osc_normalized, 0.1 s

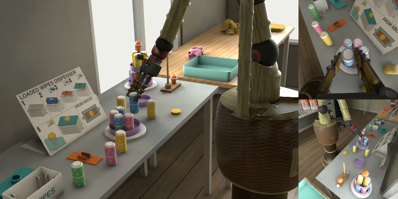R 542 249 185, 9 64 -76, 99 -15 -1, 38. Camera -828 1301 901, 71 -59 -39, -65 -75 -5

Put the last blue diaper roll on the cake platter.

[-0.004, -0.001, -0.061, 0.000, 0.000, 0.000, 0.47]
